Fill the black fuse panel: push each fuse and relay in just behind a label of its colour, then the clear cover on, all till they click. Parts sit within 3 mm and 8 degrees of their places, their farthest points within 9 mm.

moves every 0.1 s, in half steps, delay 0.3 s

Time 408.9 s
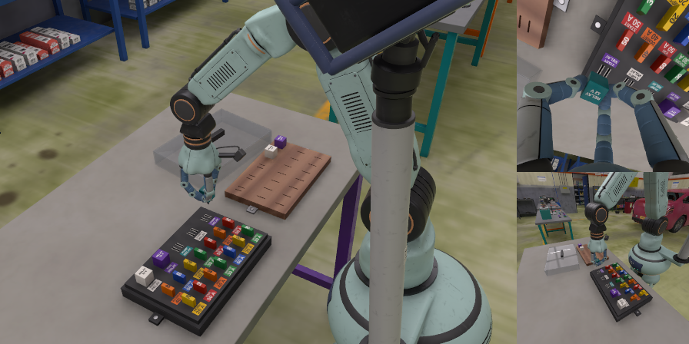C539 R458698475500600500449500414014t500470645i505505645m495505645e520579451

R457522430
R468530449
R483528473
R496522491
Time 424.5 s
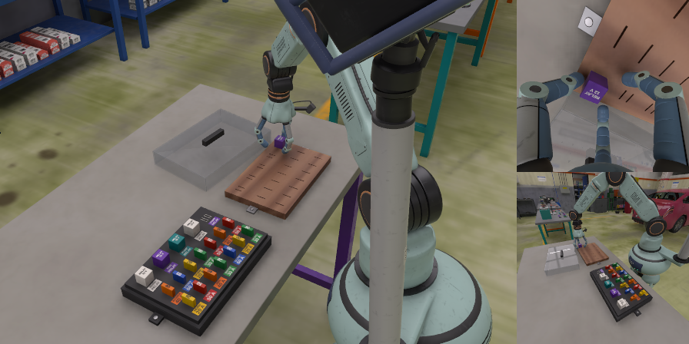C539 R508716559500600500450500414057t500464646i531518647m468518647e530599495

Rt500505500i496497500m505497500
Rt500499500i496498500m505497500
Rt500499500i496498500m505497500
Ri496498500m505497500
Ri496498500m505497500
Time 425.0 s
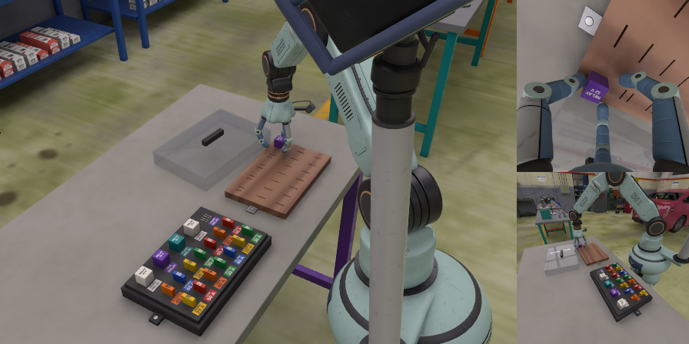C539 R508716560500600500450500414047t500468647i527515647m473515647e530599495

Ri496498500m505497500
Ri496498500m505497500
Ri496498500m505497500
Ri496497500m505497500
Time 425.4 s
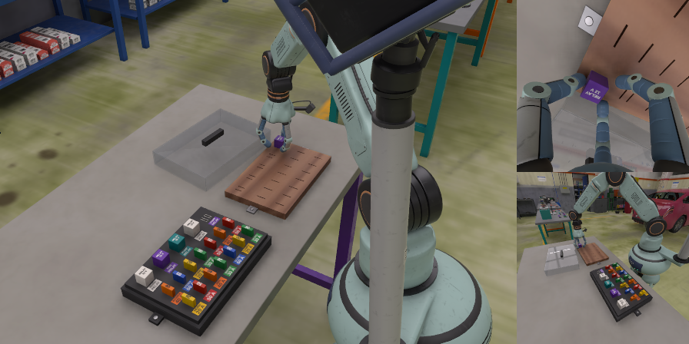C539 R508716560500600500450500414040t500466647i523513647m479512647e530599495

Ri496497500m505497500
Ri496497500m505497500
Ri495498500m505497500
Ri495498500m506497499
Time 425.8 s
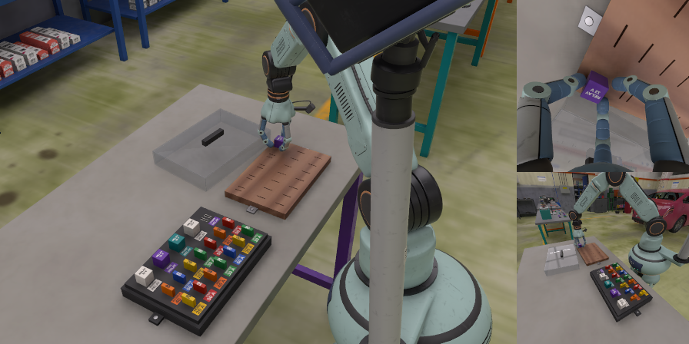C539 R508716560500600500450500414032t500466647i518510647m485509647e530599495

Ri495498500m501499499
Ri495497500
Ri495497500
Ri495497500
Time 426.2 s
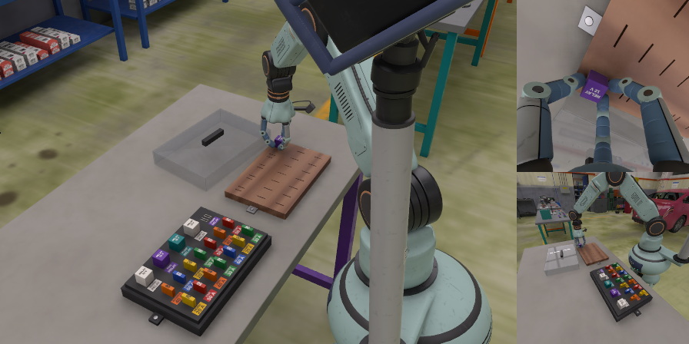C539 R508716560500600500450500414025t500466647i513508647m490507647e530599495

Rt500507498i492495495m509495495
Rt500524490i475484478m527484479
Rt500538480i463477458m538478461
Rt500542475i462477453m537478457
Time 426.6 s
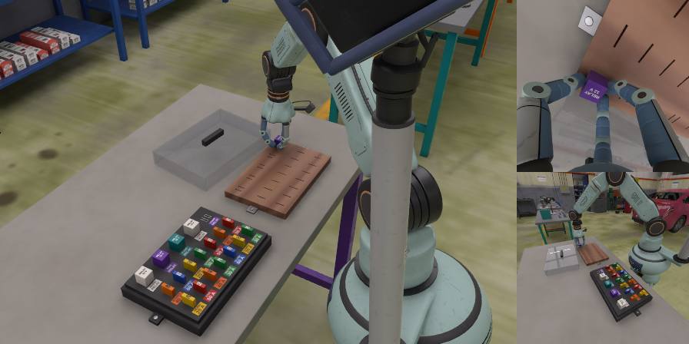C539 R508716559500600500450500414022t500466647i508506648m489506647e530599495

Rt500540476m537477456
Rt500539477
hold
hold
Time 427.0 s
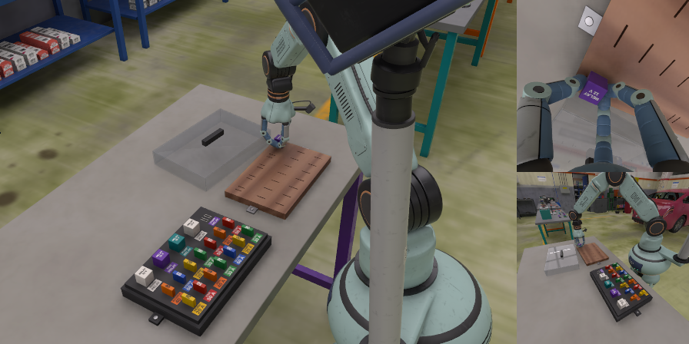C539 R508716560500600500450500414014t500470645i505505645m495505643e530599495

R500486500
R498468497
R492442489
R484426475
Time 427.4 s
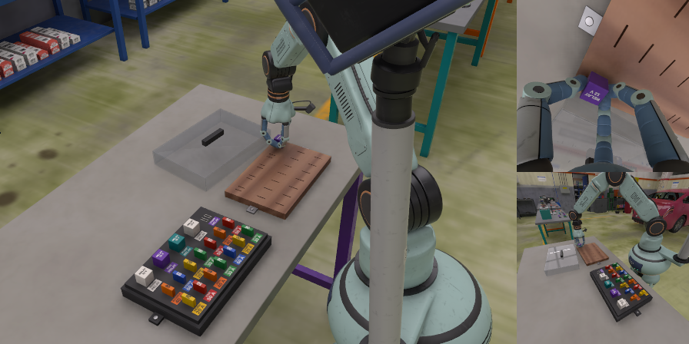C539 R508715560500600500450500414014t500470645i505505645m495505643e530599495

R470434445
R455456421
R447478410
R445492404
